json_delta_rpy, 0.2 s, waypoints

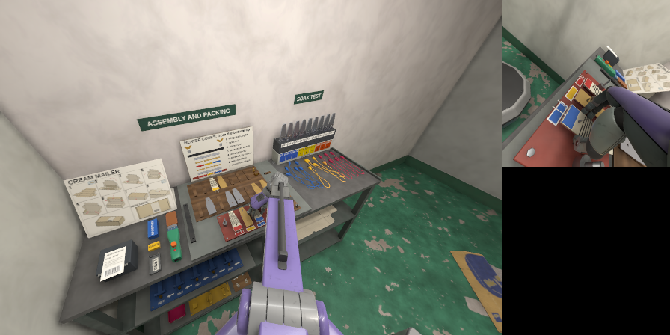R 429 -290 842, 6 2 -100, 29 96 3, 38, tips 15 21 122, 24 74 123, 6 74 123, -8 29 70, -17 31 62. Base. Camera 20 113 1618, 59 -52 -62, -66 -75 0

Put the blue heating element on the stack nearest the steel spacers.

{"arm": {"position": {"x": 0.0, "y": -0.3, "z": -1.1}, "grip": 0.42, "thumb": {"thumb_x": 0.1, "thumb_y": -1.1, "thumb_z": -0.1}, "index": {"index_x": 0.0, "index_y": 1.1, "index_z": 0.0}, "middle": {"middle_x": 0.0, "middle_y": 1.1, "middle_z": 0.0}, "ring": {"ring_x": -0.9, "ring_y": 0.0, "ring_z": 0.0}, "little": {"little_x": -1.0, "little_y": 0.0, "little_z": 0.0}}, "base": {"forward": 0.1, "left": 0.2, "turn_left": 0.0}}
